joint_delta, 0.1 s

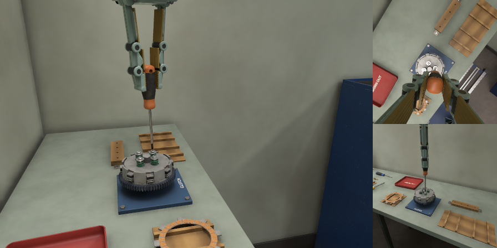R joints 3 32 99 0 49 20, 799 -38 277, 0 0 -100, -40 -92 0, 31. Torso joints 153. Base. Camera 429 524 395, 42 -85 -32, -90 -44 0

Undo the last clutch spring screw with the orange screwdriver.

R501500500499500707491 B500500500
